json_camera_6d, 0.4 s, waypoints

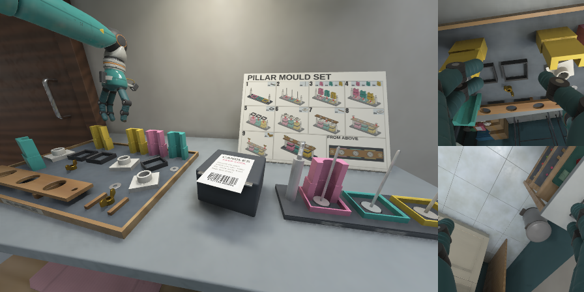R 400 -37 -164, 0 93 38, -42 -34 84, 126, tips 0 -75 146, 12 74 147, -12 74 147. L -350 -99 496, -7 99 13, 91 11 -40, 62, tips 0 40 145, 12 -39 147, -12 -40 147. Base. Head 40 22. Camera 221, 0 -93 -37
{"right": {"position": [0.400, -0.037, -0.164], "rotation": [-0.906, 0.158, -0.392, -0.423, -0.340, 0.840], "gripper": 0.126, "thumb": [0.000, -0.075, 0.146], "index": [0.012, 0.074, 0.147], "middle": [-0.012, 0.074, 0.147]}, "left": {"position": [-0.350, -0.099, 0.496], "rotation": [0.413, -0.091, 0.906, 0.908, 0.114, -0.402], "gripper": 0.062, "thumb": [0.000, 0.040, 0.145], "index": [0.012, -0.039, 0.147], "middle": [-0.012, -0.040, 0.147]}, "base": [0.000, 0.000, 0.000], "head": [0.700, 0.382]}

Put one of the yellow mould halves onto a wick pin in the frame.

{"right": {"position": [0.401, -0.037, -0.163], "rotation": [-0.906, 0.158, -0.392, -0.422, -0.339, 0.841], "gripper": 0.126, "thumb": [0.000, -0.075, 0.146], "index": [0.012, 0.074, 0.147], "middle": [-0.012, 0.074, 0.147]}, "left": {"position": [-0.420, -0.093, 0.513], "rotation": [0.416, -0.074, 0.906, 0.907, 0.111, -0.407], "gripper": 0.062, "thumb": [0.000, 0.041, 0.145], "index": [0.012, -0.038, 0.147], "middle": [-0.012, -0.039, 0.147]}, "base": [0.000, 0.000, 0.000], "head": [0.699, 0.382]}
